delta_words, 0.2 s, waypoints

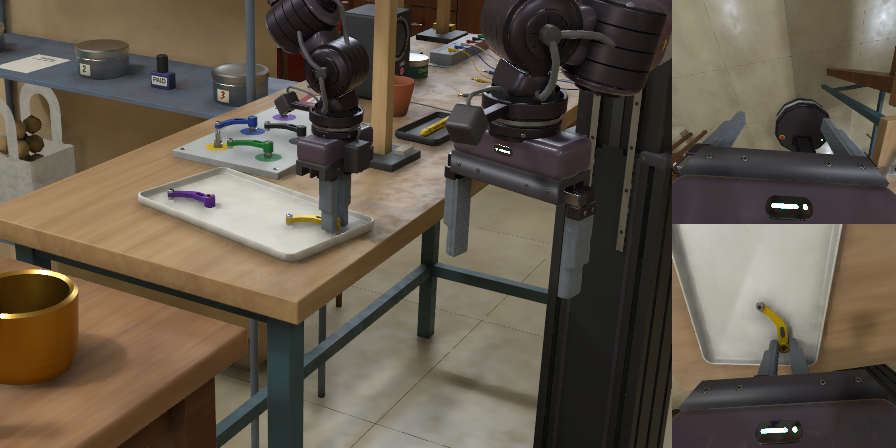R 8 558 1388, 0 100 0, 58 0 82, 15. L 160 396 893, 0 100 0, -71 0 70, 110. Base. Camera 578, 1 38 93, 100 -2 0

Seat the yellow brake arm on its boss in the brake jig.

R left 1 up 14 away 1 tipaway 0 close 15 L right 0 tipaway 0 B500500500
